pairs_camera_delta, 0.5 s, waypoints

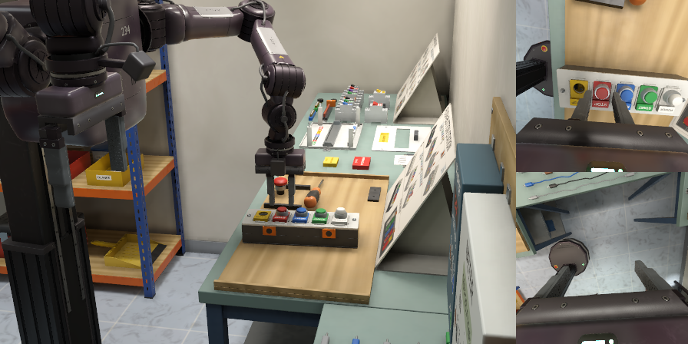R -202 7 806, 4 93 36, -33 35 -88, 110. L 56 65 1543, 4 93 35, 98 3 -18, 34. Base. Camera 711, -4 -93 -35

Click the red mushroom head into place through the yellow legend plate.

R: position x=+0 y=+0 z=+0 | L: position x=-1 y=-20 z=-8 rotation rx=+0.1 ry=+0.0 rz=+0.1 | base forward=+0 left=+0 turn_left=+0.0
